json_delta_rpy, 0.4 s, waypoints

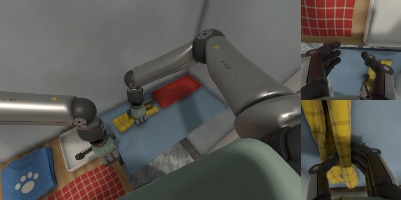R 506 -120 18, 0 0 -100, -98 -18 0, 21, tips 0 -34 145, 23 6 147, 0 5 147, -23 4 147. L 364 64 89, 0 0 -100, 99 16 0, 50, tips 0 35 145, 23 -33 147, 0 -33 147, -23 -33 147. Base. Head -23 52. Camera 124 -29 704, 56 -24 -79, -39 -92 0

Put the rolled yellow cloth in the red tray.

{"right": {"position": {"x": -0.6, "y": -0.4, "z": 9.3}, "rotation": {"roll": -0.2, "pitch": 0.4, "yaw": 0.0}, "grip": 0.05, "thumb": {"thumb_x": 0.0, "thumb_y": 21.5, "thumb_z": -5.4}, "index": {"index_x": 0.0, "index_y": -9.5, "index_z": -4.3}, "middle": {"middle_x": 0.0, "middle_y": -10.6, "middle_z": -4.4}, "ring": {"ring_x": 0.0, "ring_y": -10.6, "ring_z": -4.4}}, "left": {"position": {"x": 0.1, "y": -0.1, "z": -0.1}, "grip": 0.40, "thumb": {"thumb_x": 0.0, "thumb_y": 0.2, "thumb_z": 0.0}, "index": {"index_x": 0.0, "index_y": 0.2, "index_z": 0.0}, "middle": {"middle_x": 0.0, "middle_y": -0.1, "middle_z": -0.1}, "ring": {"ring_x": 0.0, "ring_y": -0.1, "ring_z": -0.1}}, "base": {"forward": 0.1, "left": 0.1, "turn_left": 0.0}}
